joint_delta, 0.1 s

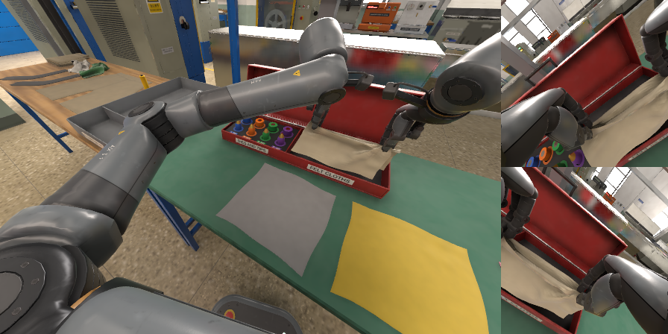R joints 97 90 -76 110 -99 78 -119, 542 -235 154, 0 0 -100, 95 -30 0, 0, tips 18 39 123, 24 55 125, 6 55 124, -14 43 57. L joints 83 35 -55 99 59 -88 60, 603 -62 157, -1 -1 -100, -96 28 0, 0, tips 16 -37 123, 24 -51 124, 6 -50 124, -14 -43 57. Torso joints 463. Base. Head 14 46. Camera 129 20 419, 68 17 -72, 25 -97 0

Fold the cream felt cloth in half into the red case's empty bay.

R506524512551511519525500t505535481i498479490m500482490r500499500 L485524515566506471527500t507462480i498519490m500517489r500500500 B500500500
